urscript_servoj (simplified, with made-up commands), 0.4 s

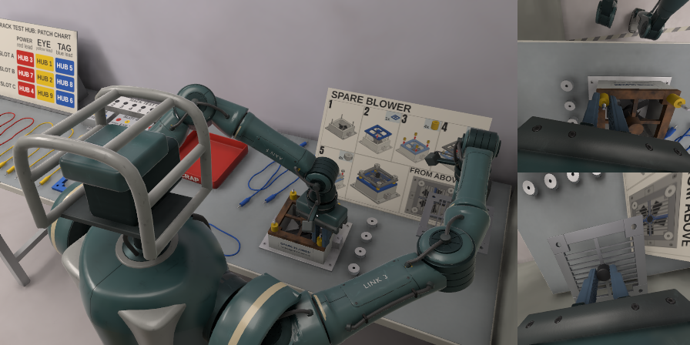R joints 101 35 -102 50 -79 91 -89, 608 -335 144, 1 1 -100, 97 22 1, 22. L joints 118 -9 -122 83 -54 62 -106, 416 -90 83, 0 0 -100, 0 100 0, 16. Torso joints 365. Base. Camera -224 -486 968, 56 50 -66, 62 -78 -7
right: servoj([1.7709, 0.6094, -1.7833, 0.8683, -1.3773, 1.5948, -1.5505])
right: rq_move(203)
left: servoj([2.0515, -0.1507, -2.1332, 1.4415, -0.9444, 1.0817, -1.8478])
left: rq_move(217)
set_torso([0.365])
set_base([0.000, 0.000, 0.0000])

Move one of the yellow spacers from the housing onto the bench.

right: servoj([1.7719, 0.6097, -1.7831, 0.8690, -1.3773, 1.5956, -1.5499])
right: rq_move(224)
left: servoj([2.0943, -0.1281, -2.0897, 1.4397, -0.9194, 1.1398, -1.8595])
left: rq_move(230)
